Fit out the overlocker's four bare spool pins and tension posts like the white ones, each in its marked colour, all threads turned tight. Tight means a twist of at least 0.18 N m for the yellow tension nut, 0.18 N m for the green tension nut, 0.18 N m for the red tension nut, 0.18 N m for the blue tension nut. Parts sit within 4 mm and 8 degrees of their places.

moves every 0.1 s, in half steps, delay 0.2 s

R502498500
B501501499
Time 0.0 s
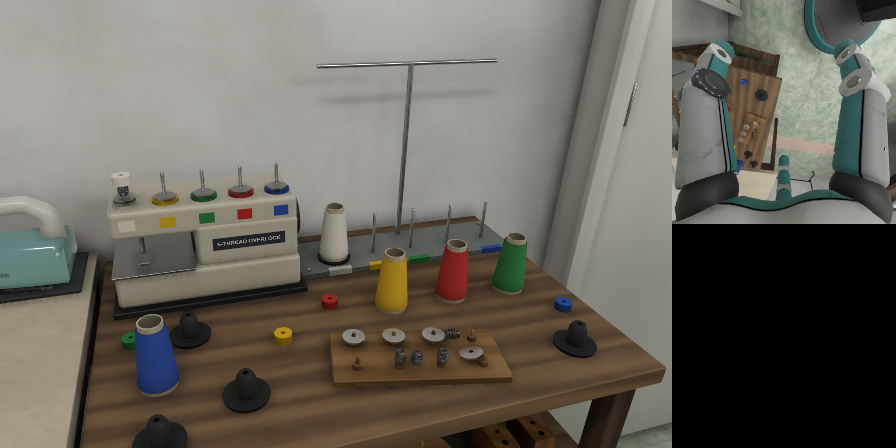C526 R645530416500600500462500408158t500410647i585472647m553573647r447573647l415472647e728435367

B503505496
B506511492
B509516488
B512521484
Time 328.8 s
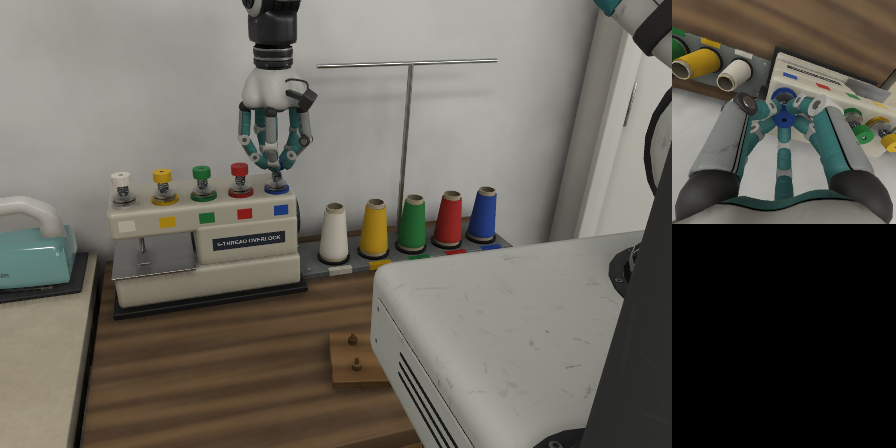C526 R479573463500600500409500542021t500481646i517494646m511515646r490515646l483494646e530467385

R502500498500606500500
R502500498500608500500
R502500498500608500500
R502500500500608500500
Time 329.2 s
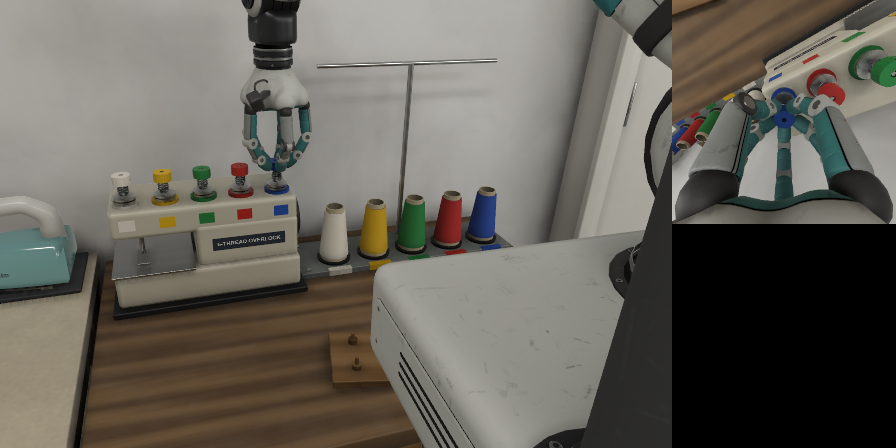C526 R479573463500600500474500597021t500481646i517494646m511515646r490515646l483494646e529467385

R502500500500608500500
R502500498502608500500
R502500498502608500500
R502500500500606500500
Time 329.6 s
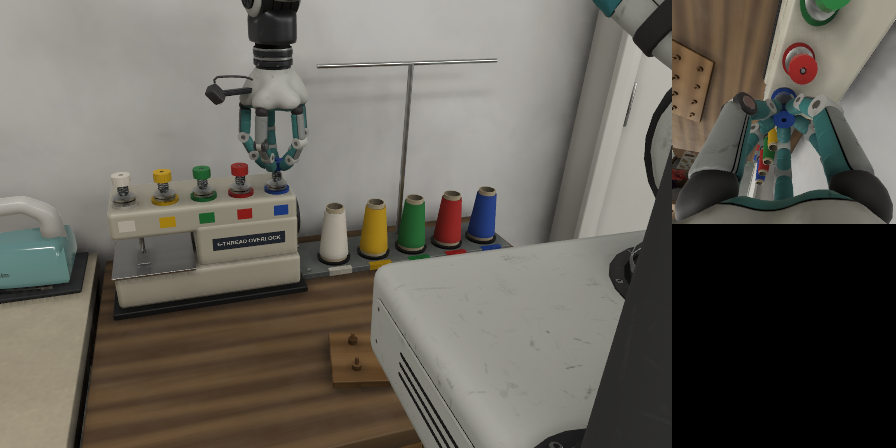C526 R479573463500600500542500591021t500481646i517494646m511515646r490515646l483494646e529468386

R502500500500606500500
R502500500500608500500
R502498500502608500500
R502500500502608500500
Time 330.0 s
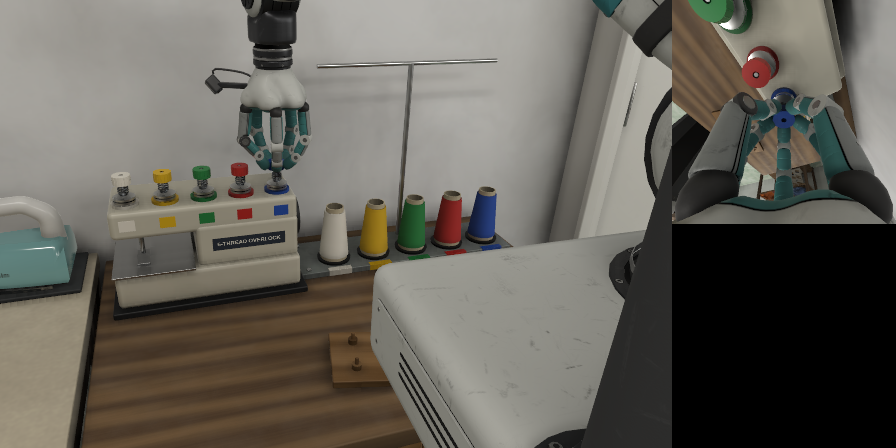C526 R479573463500600500597500526021t500481646i517494646m511515646r489515646l483494646e529468386

R502500500500608500500
R502498500500608500500i489506494m495489494r505490495l510503495
R502500500500600500500t500507497i492504496m496491496r504492496l508502497
R502500500502564500500t500502499i497501499m499497499r501497499l503501499
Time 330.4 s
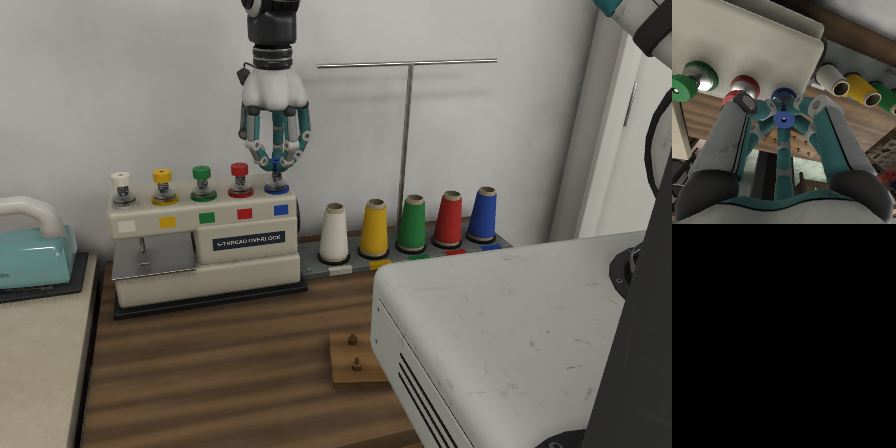C526 R479574463500600499591499459021t500481646i517494646m511515646r489515646l483494646e529468386

R504498500502526500500t500499500i500499500m501500500r500500499l500500499
Ri501499500r500500499l500500499
Rt500499500m501500500r500500499l499500500
R502500498t500499500i501500500m501501500r500501500l499499500
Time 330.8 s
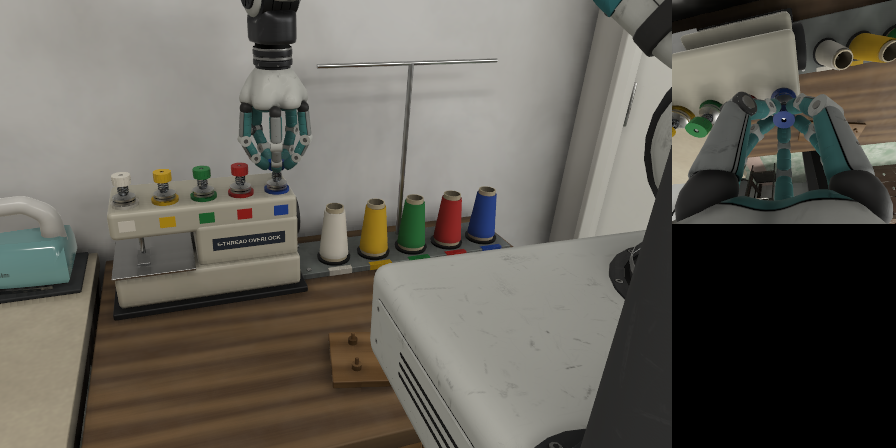C526 R479573463500600500569500427024t500480646i518493647m511516647r488516647l481494646e529467385

Rt500497500i503499500m502502500r499502500l498499500
R502498498t500495500i506499500m503504500r496505500l495498500
R502498498500484500500
R502496498500444500500i504499500m502503500r498503500
R502496498500408500500
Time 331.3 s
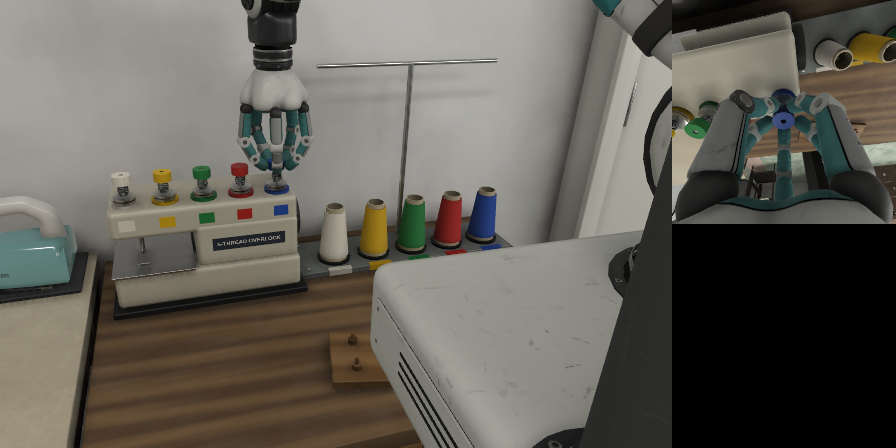C526 R479574463500600500569500427029t500477646i521493646m513518647r487518646l479493646e529467385

R502498498500392500500
R502498498498390500500
R502498498498392500500
R502498498500392502500
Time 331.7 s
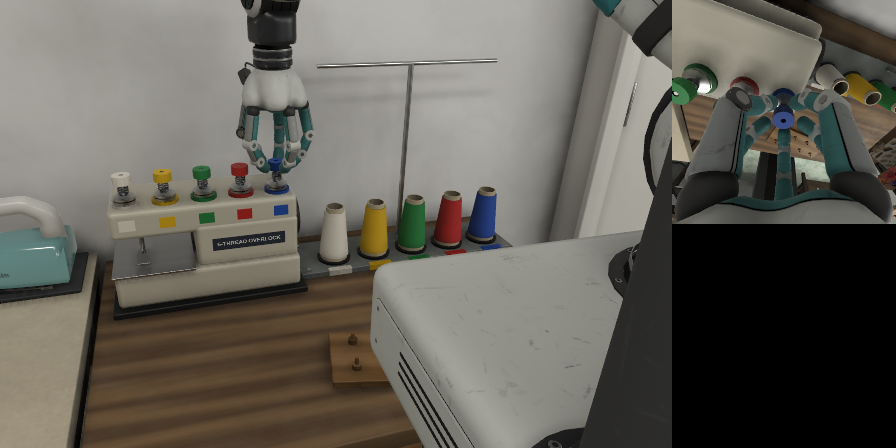C526 R479574463501600500597500476036t500474646i524492646m515521647r485521646l475492646e529467385

R504498498500392502500
R504496498500392500500
R502498500500392500500
R502498498500390500500
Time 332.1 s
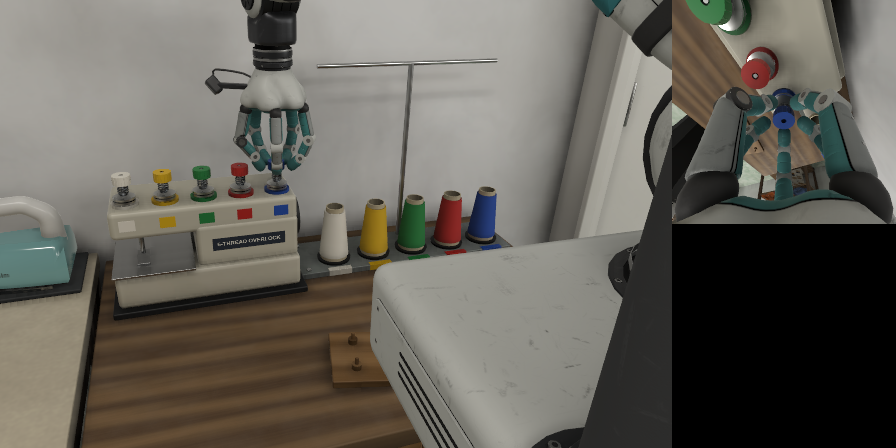C526 R479574463500600500585500552036t500474646i524492646m515521647r485521646l475492646e529467385

R502498498500390500500
R502498498500392500500
R502498498500392500500
R502498498500392500500
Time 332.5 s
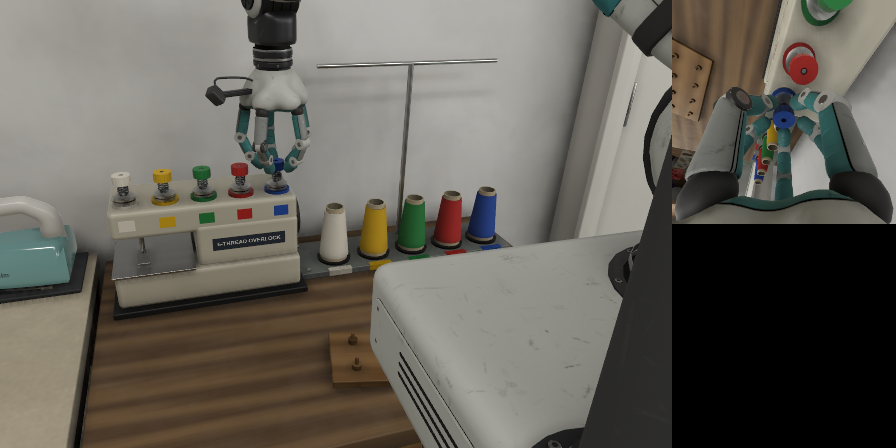C526 R479574463500600500522500598036t500474646i524492646m515521647r485521646l475492646e529467385

R502496498500392500500
R502498498500392500500
R504498498500390500500
R504498498500390500500
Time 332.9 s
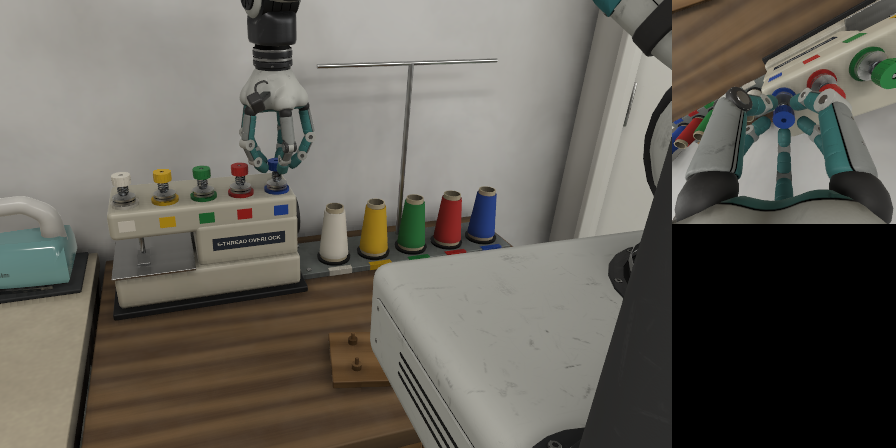C526 R478574463500600500446500584036t500474646i524492646m515521647r485521646l475492646e529467385

R502496498500392500500
R502498498500392500500
R502498498500392500500
R502498500500392500500
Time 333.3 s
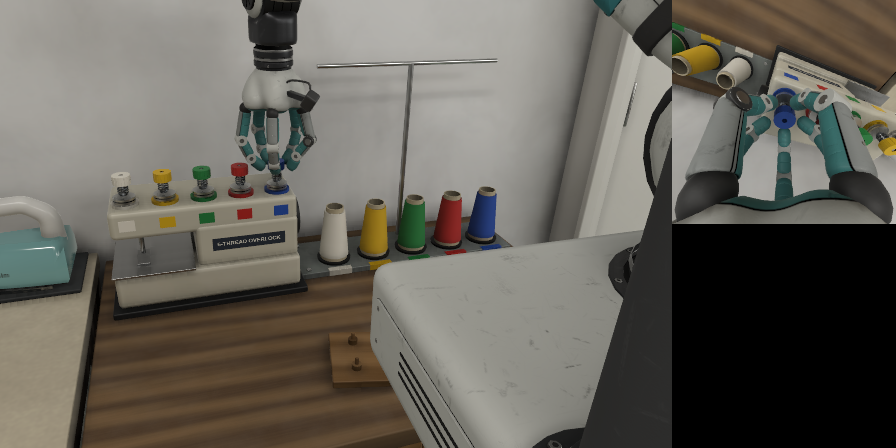C526 R479574463500600500402500520036t500474646i524492646m515521647r485521646l475492646e530467385

R502498500500392500500
R504498498500390500500
R504498498500390500500
R502496498500392500500
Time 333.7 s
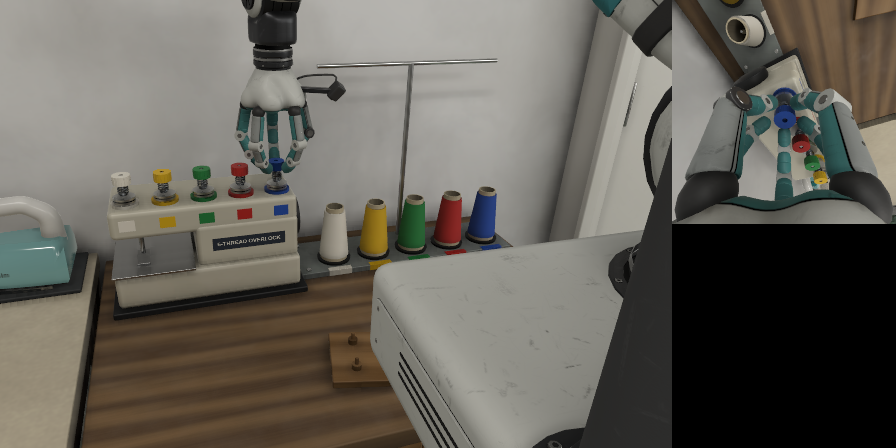C526 R478574463500600500417500444036t500474646i524492646m515521647r485521646l475492646e529467386

R502498498500392500500
R502498498500392500500
R502498498500396500500t500501500i499500500m499499500r500499500l501500500
R502498498500430500500t500504500i496502500m497496500r502496500l504501500
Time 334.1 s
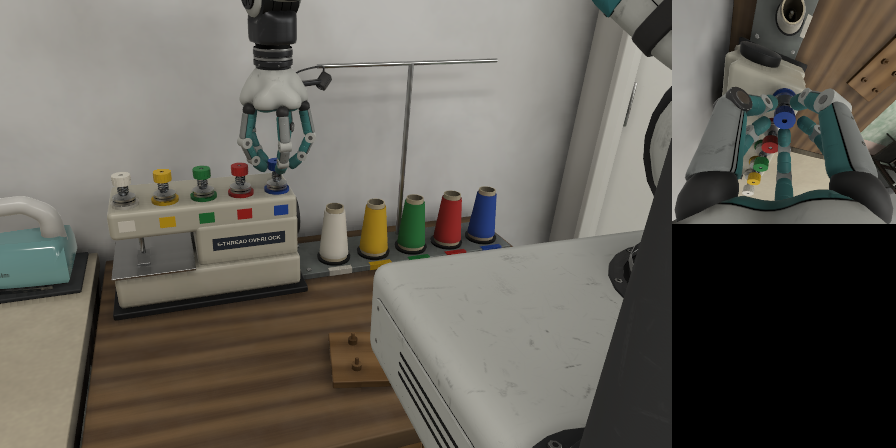C526 R479574463500600500483500401036t500474646i524492646m515521647r485521646l475492646e529468386

R502498498500472502500
R502498498500494502500t500504500i496502500m497496500r503496500l504501500
Rt500504500i495501500m497496500r503496500l504502500
Rt500504500i495501500m497496500l504502500
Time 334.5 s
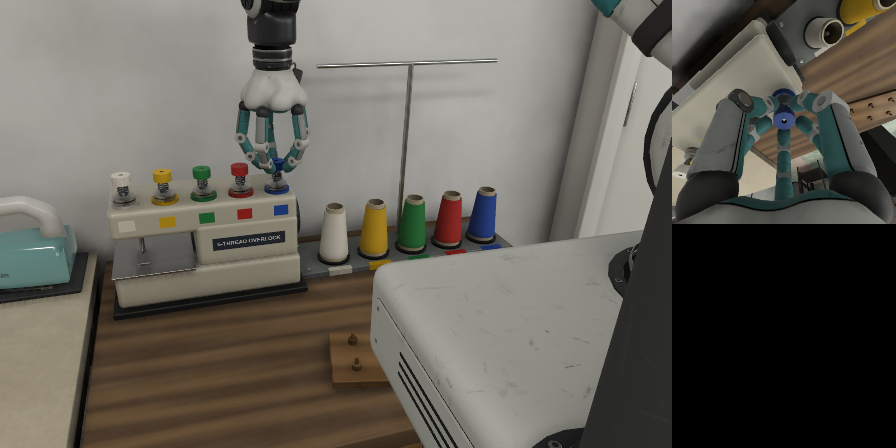C526 R478574463500600500534500406029t500478646i521493647m513518647r487518646l478493646e529468386

Rt500504500i495501500m498497500r503496500l504502500
R504498498500506500500t500505500i500500499m500500499r500501500l501500500
R502498498500540500500t500502499i495502497m496495497r503496498l504501498
R502498498500582500500t500505497i490503495m493491495r506492495l509503495
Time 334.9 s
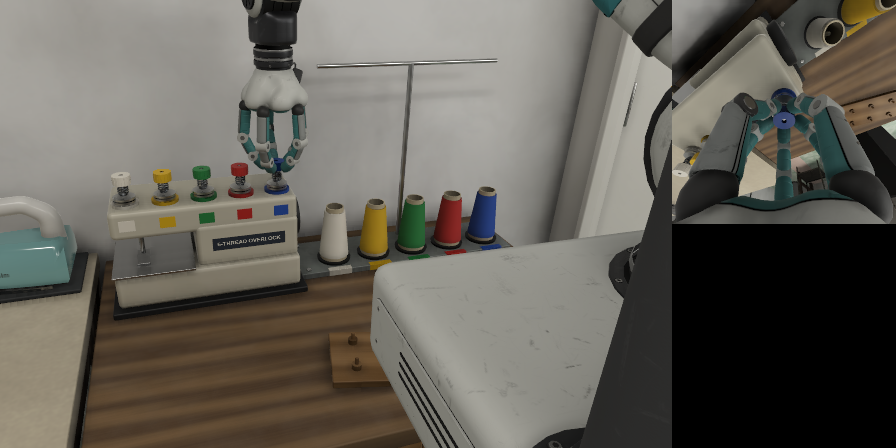C526 R479574463500600500534500406023t500481647i519494647m512516648r488516647l481494647e529468386

R504498498500604500500t500505496i489504494m492490494r506491494l510503494
R502498498500608500500t500507496i489504494r506490494l511503494
R502498498500608500500i488505494m491490493r507490494l512503494
R502496498500608500500
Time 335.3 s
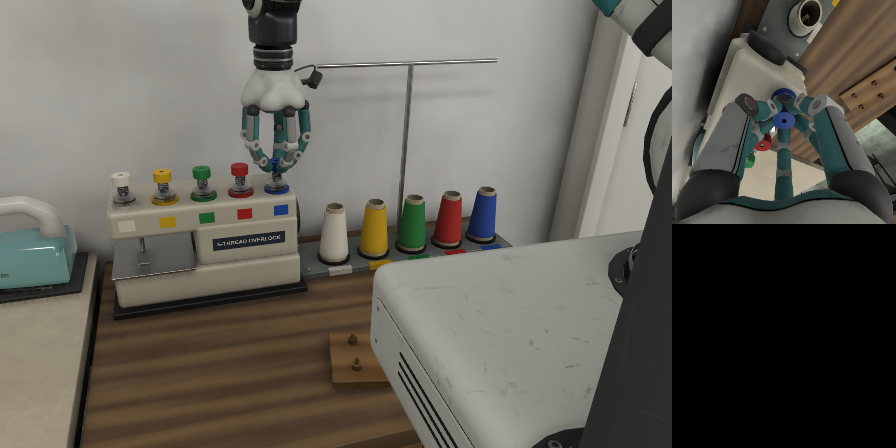C526 R479574463500600500485500401021t500482646i518494647m511515647r489515647l481494646e530467386

R502496500500610500500
R502496500500610500500
R502496500500608500500
R502496500500608500500
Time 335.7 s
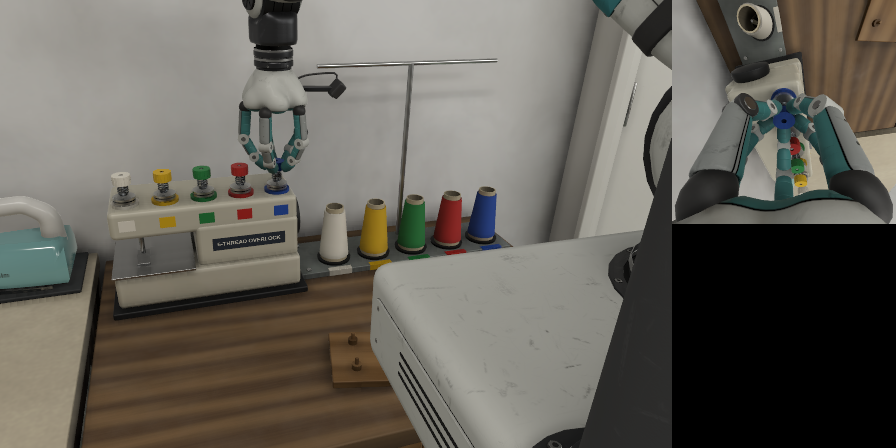C526 R479574463500600500419500441020t500482646i518494647m511514647r489515646l482494646e530467386

R502496500500610500500
R502496500502610500500
R502496500502608500500
R502496500500608500500
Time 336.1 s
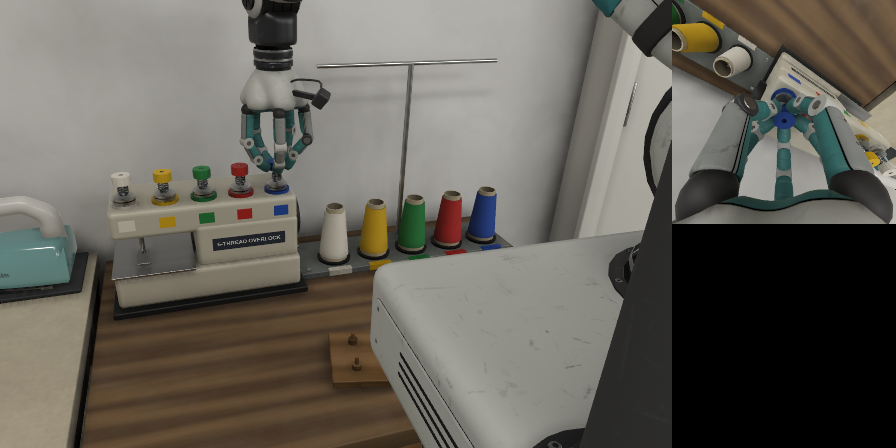C526 R479574463500600500401500517020t500482646i518494647m511514647r489515646l482494646e529468386

R502496500500608500500
R504496500500610500500
R504496498500610500500
R504496500500608500500
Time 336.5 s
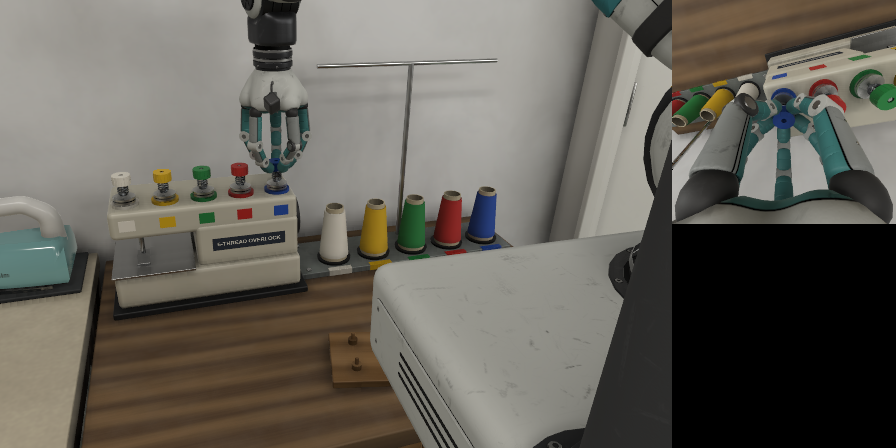C526 R478574463500600500443500582020t500482646i518494647m511514647r489514646l482494646e529468386

R502496500502608500500
R502496498502610500500
R504496498500610500500t500508496m491492494
R504498500500608500500
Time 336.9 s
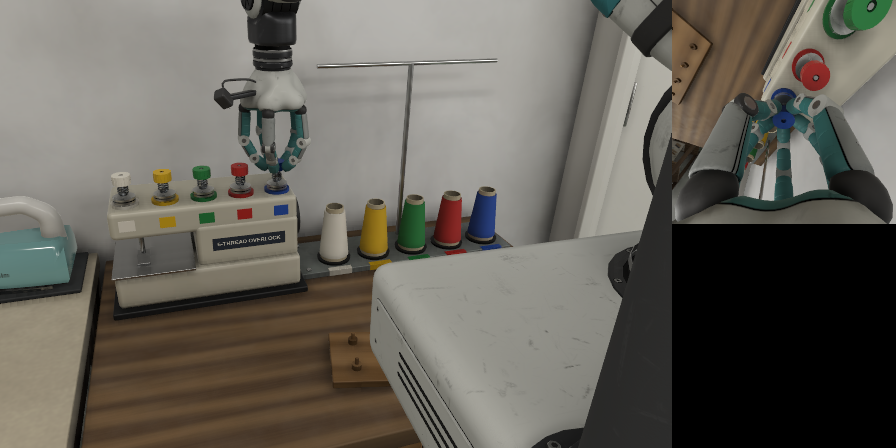C526 R478574463500600500519500598020t500482646i518494647m511514647r489514646l482494646e529468386

R504496500500608500500
R502496498502608500500
R502498498502608500500
R502496498500610500500
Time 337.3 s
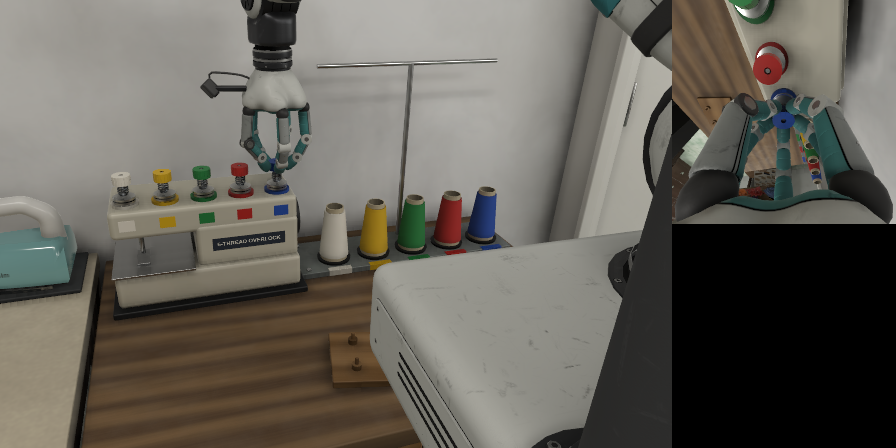C526 R478574463500600500584500555020t500482646i518494647m511514647r489514646l482494646e529468386

R504496498500610500500
R504498498500608500500
R502496498500608500500
R502496498500586500500t500504498i494502497m496495497r504496497l506501497
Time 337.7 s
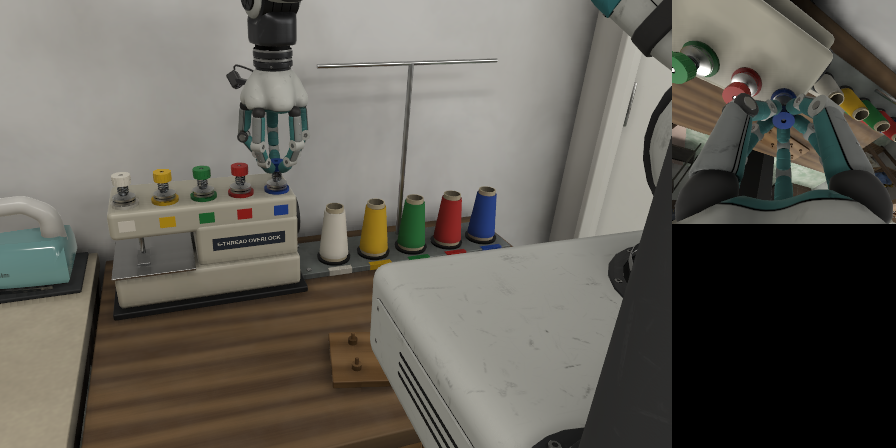C526 R479574463500600500598500478020t500482646i518494647m511514647r488514646l482494646e529468386

R502496498500544500500t500499500i499500500m500499500r500499500l500500501
Ri501500500m500501500r499500500l499500500
R502498498500502500500t500499500m500501500r499500500
Ri501500499m500501499r500501499l499500499
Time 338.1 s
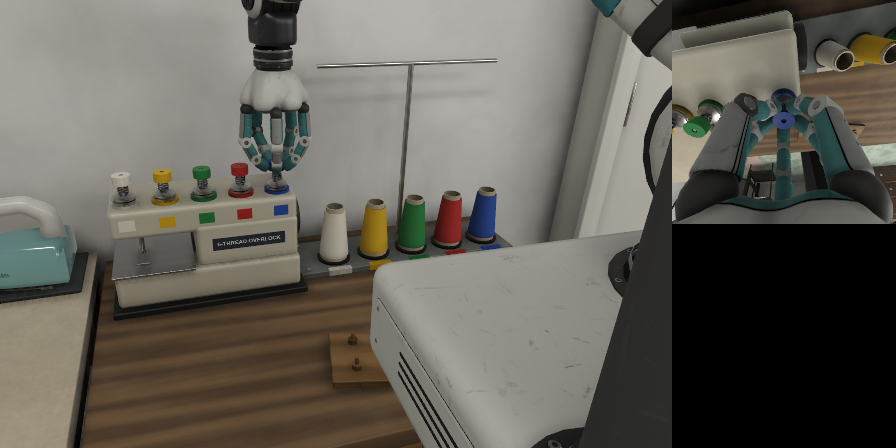C526 R479574463500600499569500428022t500481646i518494647m511515647r488515647l481494647e529468386

Rt500499499r500501499l499499499
Rt500495500i505498500m503504500r497504500l495498500
R504498498502496500500t500494500i506498500m504506500r497505500l495498500
R504498498502464500500i505499500m503505500l497499500
R502496498500422500500
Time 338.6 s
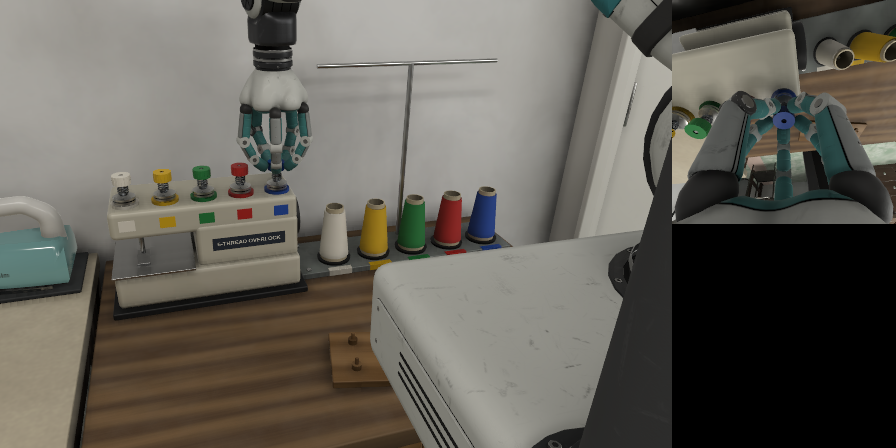C526 R478574463500600499569499427026t500479646i520493646m513517647r487517646l479493646e529468386

R502496498498398500500m500501500
R502498498500392500500
R502498500500392502500
R502498498500392500500
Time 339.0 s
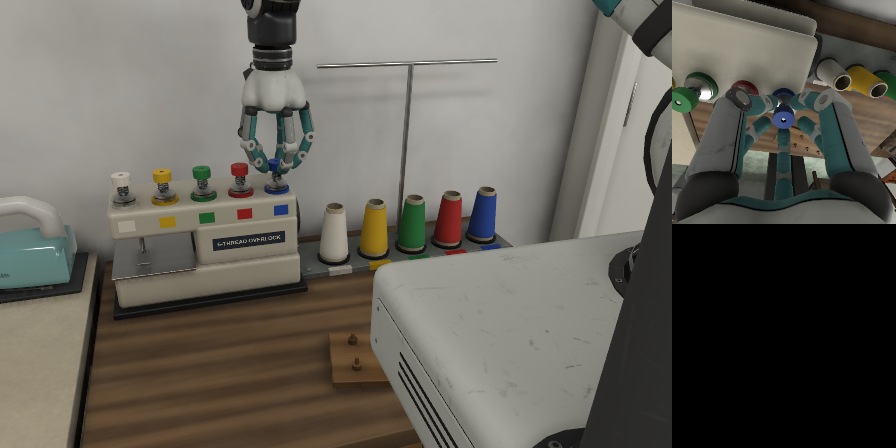C526 R479574463501600500594499466036t500474646i525492647m515521647r484521646l476492646e529468386

R504498498500392500500
R502498498500390500500
R502496498500390500500
R502498498500392500500
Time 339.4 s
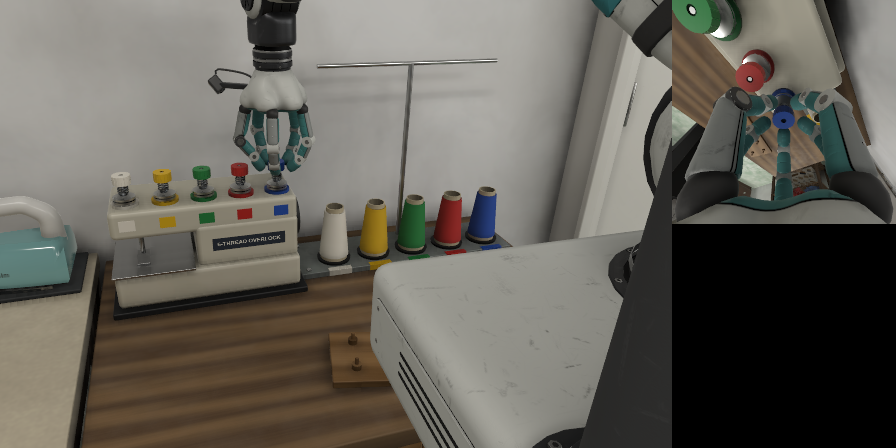C526 R479574463500600500590500544036t500474646i525492647m515522647r484521646l476492646e529468385

R502498498500392500500
R504498498500392500500
R504498498500392500500
R502498500500392500500
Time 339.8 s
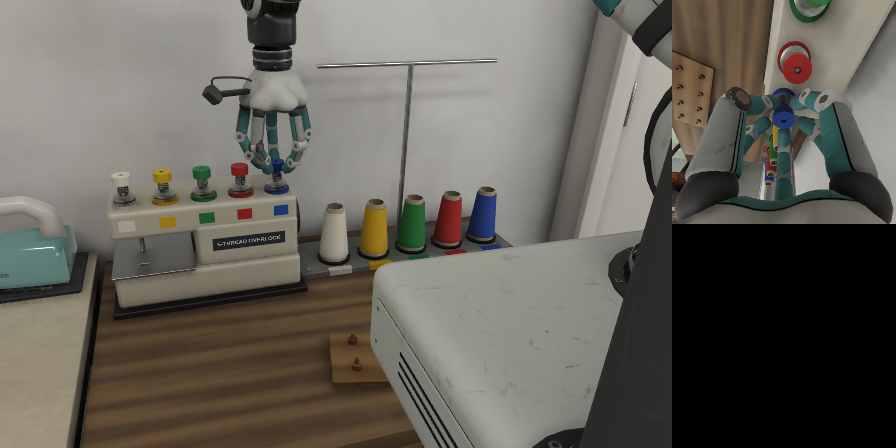C526 R478574463500600500532500595036t500474646i525492647m515522647r484521646l476492646e529467385

R502498500500390500500
R502498498498390500500
R502496498500392500500
R502496498500392500500
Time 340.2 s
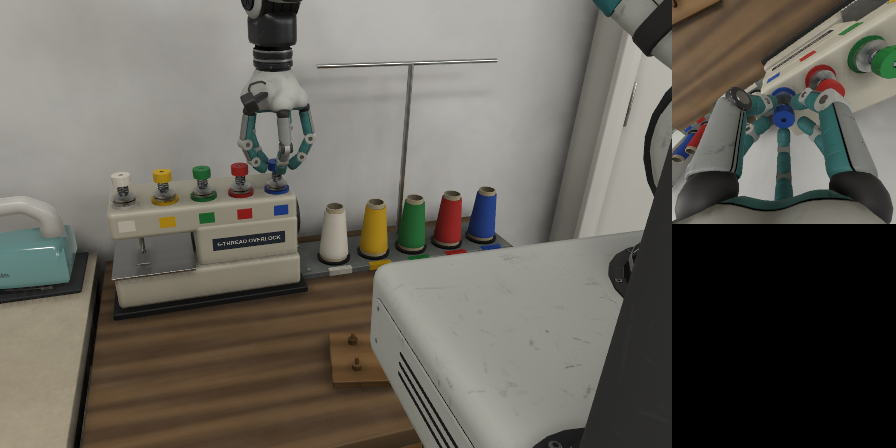C526 R479574463500600500445500584036t500474646i525492647m515522647r484521646l476492646e529468386

R502498498500392500500
R502498498500392500500
R504498498500392500500
R504498498500390500500
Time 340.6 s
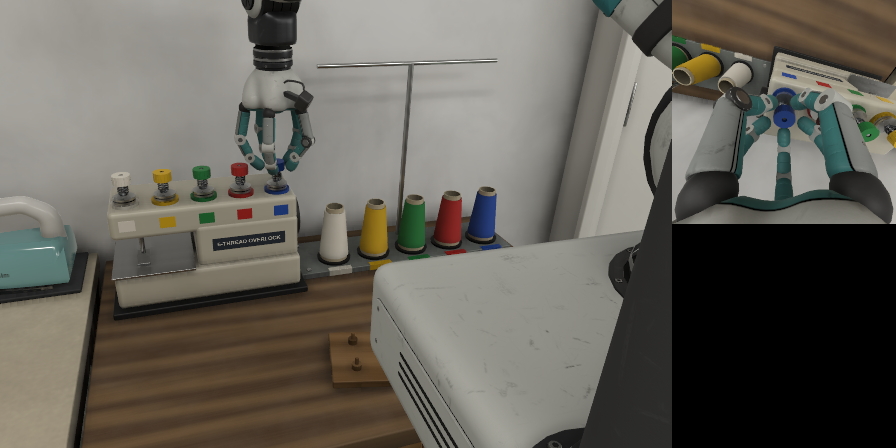C526 R478574463500600500404500529036t500474646i525492647m515522647r484521646l476492646e529468386

R502498498500390500500
R502498498500392500500
R502498498500392500500
R502498498500392500500
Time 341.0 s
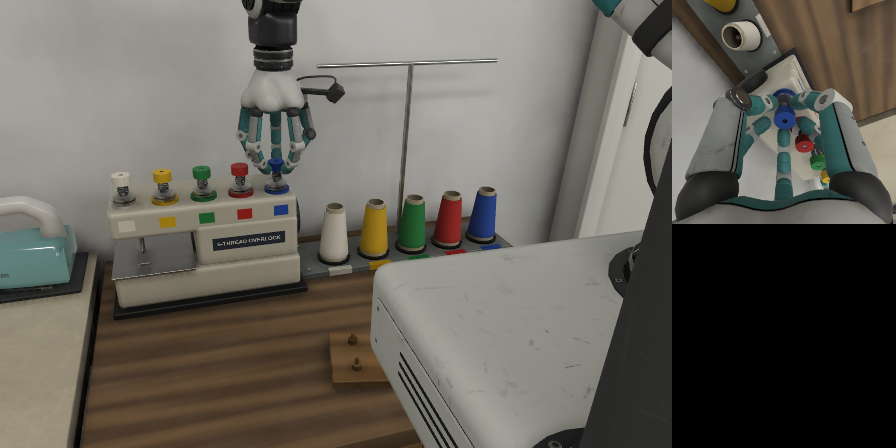C526 R479574463500600500412500452036t500474646i525492647m515522647r484521646l476492646e529468386

R502496498500392500500
R502496498500392500500
R502498498500390502500
R502498498500410502500t500502500i497501500m498497500r502498500l502501500
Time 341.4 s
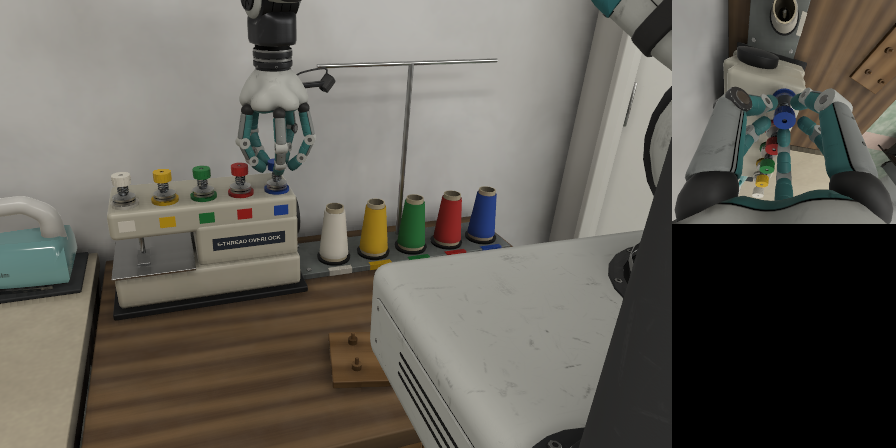C526 R479574463500600500483500402036t500474646i525492647m515522647r484521646l476492646e529468386

R504498498500452500500t500504500i495501500m497496500r503496500l504501500
Rt500504500m497496500
Rt500504500i495501500m497495500r503496500l504501500
Rt500504500i495502500m497495500r503496500l504502500
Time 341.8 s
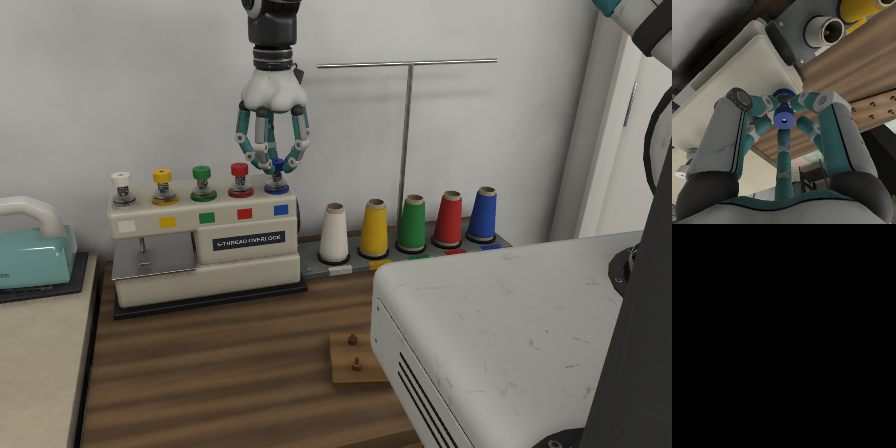C526 R479574463500600500533500406033t500476646i523493647m514520647r486520647l477493646e529468386

Rt500504500i495502500m497495500r503496500l504502500
Rt500504500i495502500m500499499r500500499l505502500
R502498498500520500500t500501499i498501499m498497498r502497498l502500499
R502498498500562500500t500504497i493502496m495493495r505493496l506502496
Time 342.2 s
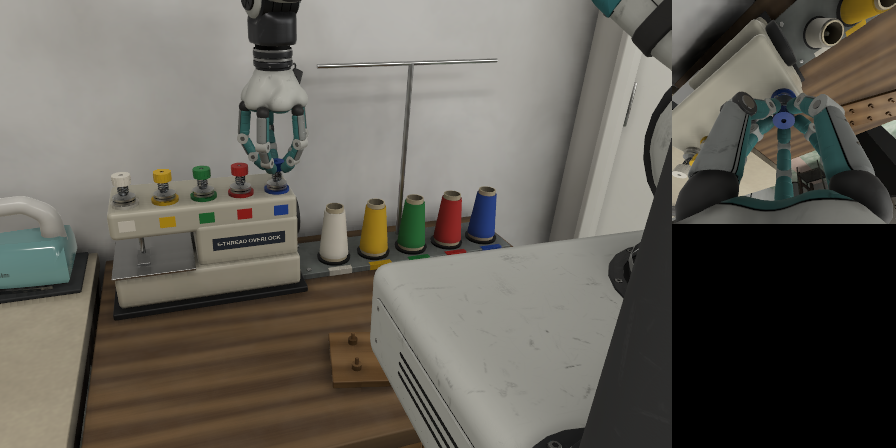C526 R479574463500600500533500406024t500480647i518494647m511516648r488516647l481494647e529468386

R502498498500594500500t500507496i489504493m491489493r508489494l511503494
R502498498502606500500t500508496i488505493m491488493r508488494l512503494
R502498500502608500500m491489493
R502496500500610500500r506489494
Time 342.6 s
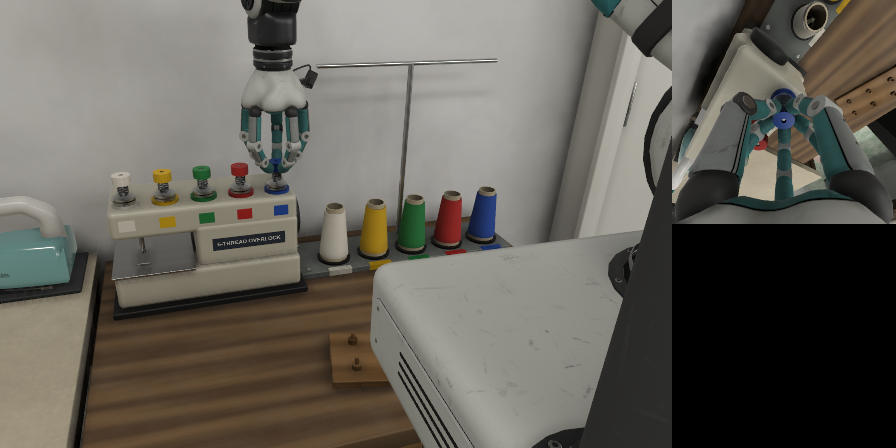C526 R479574463500600499495499400022t500481646i517494647m511515647r489516647l482495646e529468386

R502496500500610502500l511503494
R502498500500608500500i489506493
R502496500500608500500
R502496500500608500500
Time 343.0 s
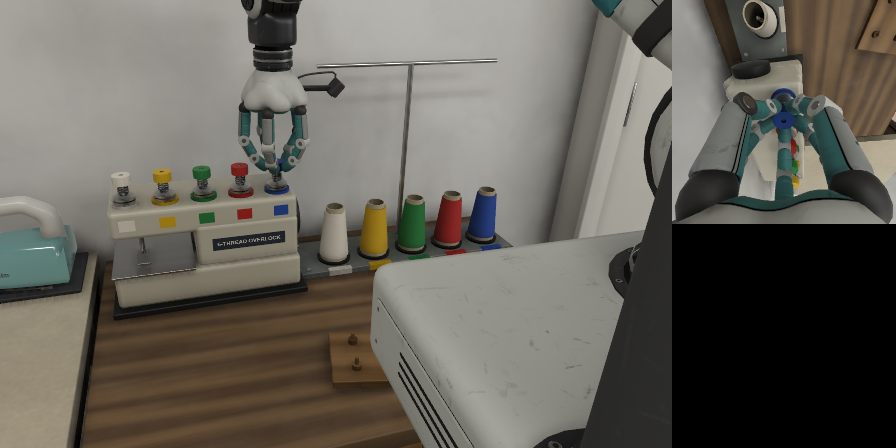C526 R479574463500600500425500434021t500481646i517494647m511514647r490516647l482495646e529468386

R504496500502610500500
R504496500502610500500
R504496500500608500500
R504496500500608500500
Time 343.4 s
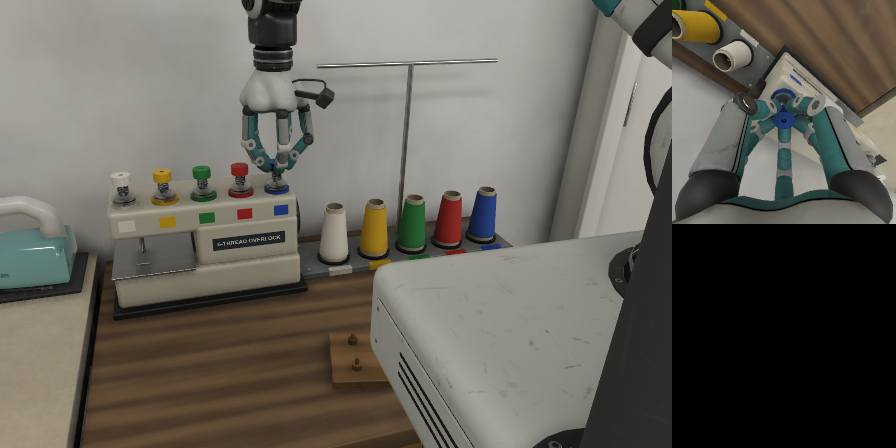C526 R478574463500600500400500507021t500481646i517494646m511514647r490516647l482495646e529467385

R504498500500610500500m492490494r505488494l511502494
R504496500500610500500
R504496500500608500500
R504498500500608500500
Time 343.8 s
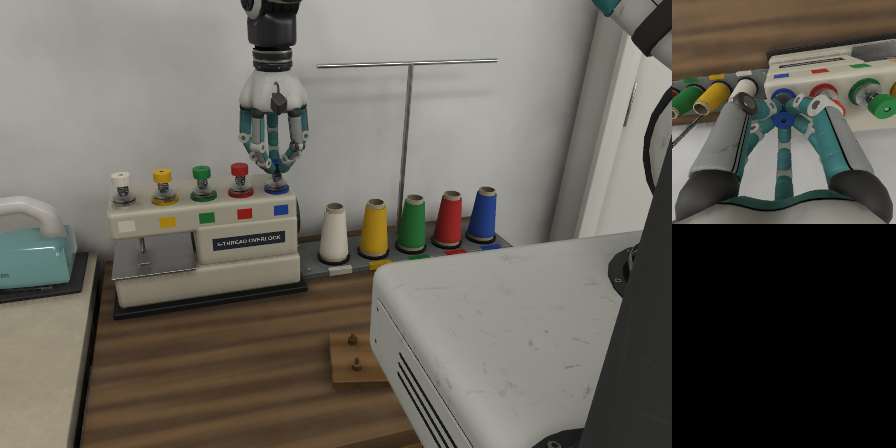C526 R478574463500600500435500576021t500481646i517494646m511514647r489515647l482494646e529467385

R504496498500608500500
R504496498500610500500
R504498498500610500500
R504498498500608500500
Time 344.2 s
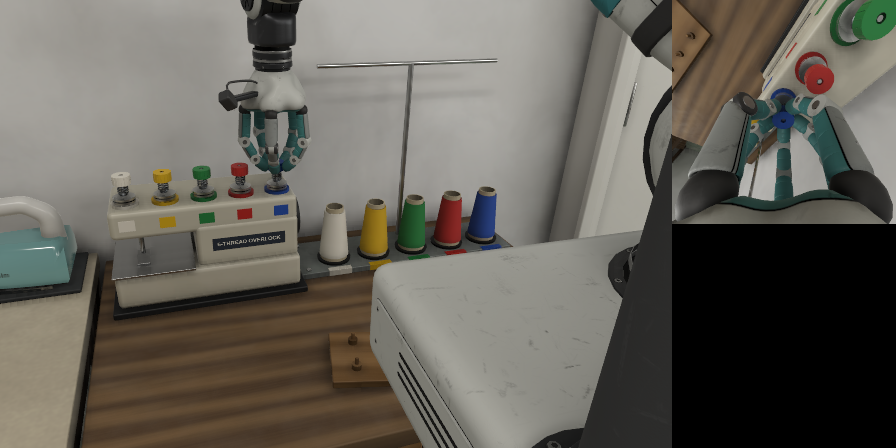C526 R478574463500600500509500600021t500481646i517494646m511514647r489515647l482494646e529468386

R504496498500608500500
R504496498500610500500t500508496i489507494m492491494
R502498498502610500500
R502498498502608500500
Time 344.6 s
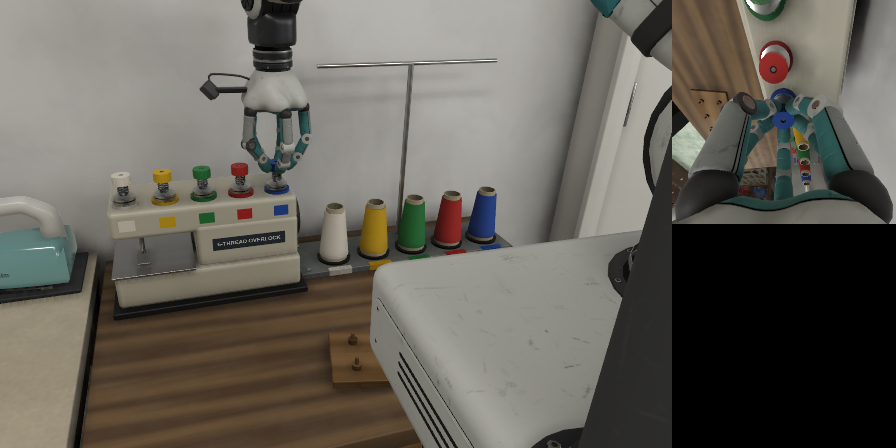C526 R479574463500600500578500563021t500481646i517494646m510514647r489515647l482494646e529468386

R502496498500608500500
R502498498500608500500
R502498498500608500500
R502496498502602500500t500506497i492505495m495493496r505492495l509503495
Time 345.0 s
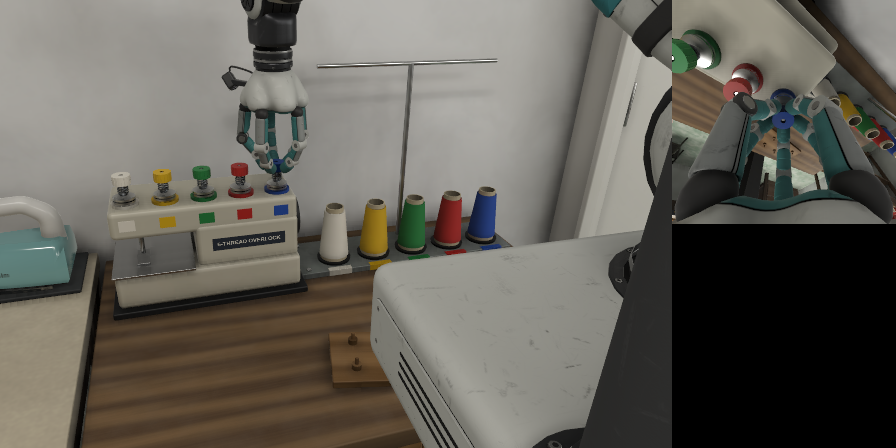C526 R479574463500600500599500488021t500481646i517494646m510514647r488515647l482494646e529468386

R502496498500566500500t500502499i497502499m498497499r502497499l503501499
R502496498500526500500t500499500i501500500m501500500r500501500l499500500
hold
R502498498t500499500m500501500r499500500
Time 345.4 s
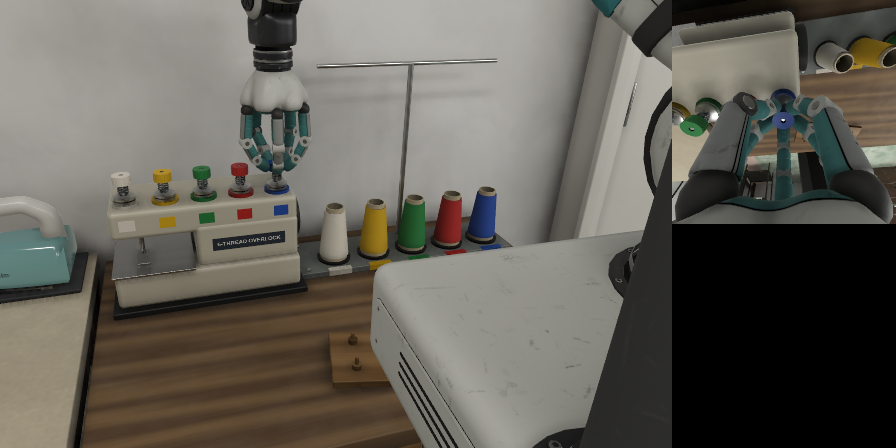C526 R479574463500600500570499429022t500481646i517494647m510515647r488515647l482494646e529468386

Ri501500499m500501499r499500499l499499499
Rt500497499i503499499m501502499r498502499l497499499
Rt500495500i507498499m504506499r496505499l495498500
R502498498500488502500m504505500
R502498498500448502500i504499501r498503501
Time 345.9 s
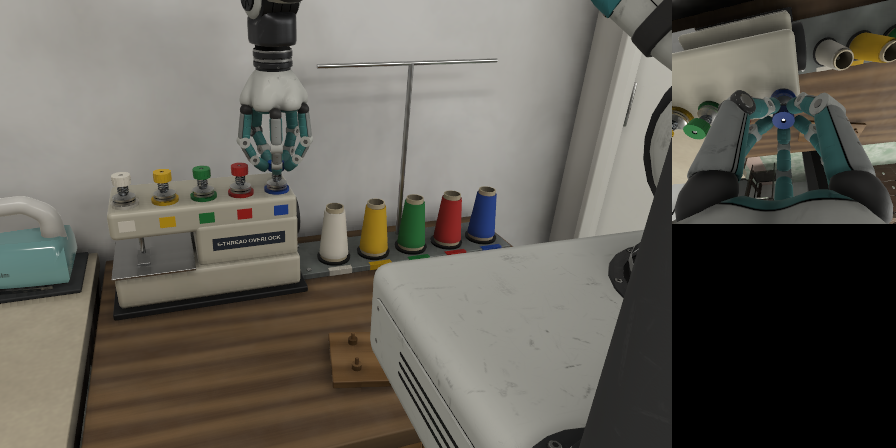C526 R479574463501600500569499427027t500478646i520493646m512517646r487518646l479493646e529468386

R504498498500410500500r500501500
R502498498500394500500
R502498498500392500500
R502498498500392500500
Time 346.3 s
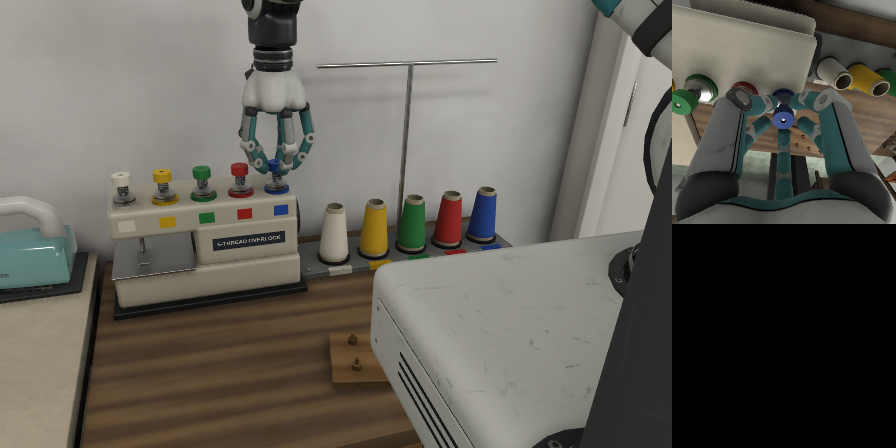C526 R479574463500600500593499464036t500474646i525492647m515521647r484521647l475492646e529468386

R502496498500392500500
R502496498500390502500
R504498500500390502500
R504498500500392500500
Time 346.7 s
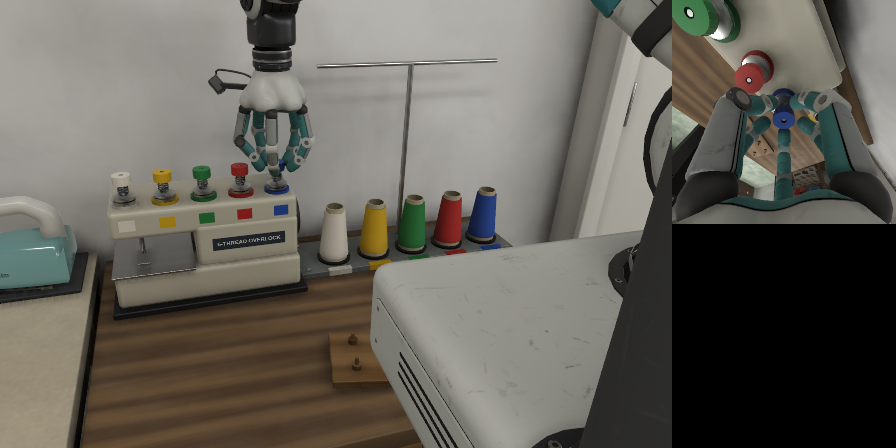C526 R478574463501600500591499542036t500474646i525492647m515521647r485521646l475492646e529468386

R502498498500392500500
R502498498500392500500
R502498498500392500500
R502498498500392500500
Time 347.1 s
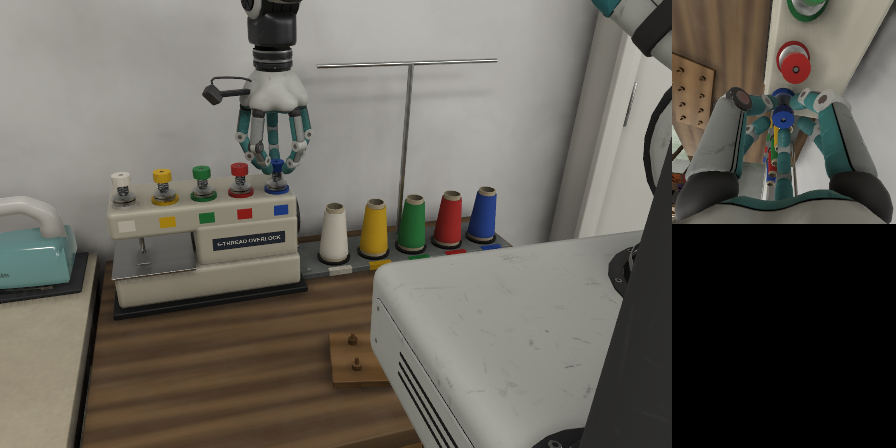C526 R479574463500600500533500594036t500474646i525492647m515521647r485521646l475492646e529468386

R502498498500390500500
R504496498500390500500
R504496498500392500500
R502498498500392500500
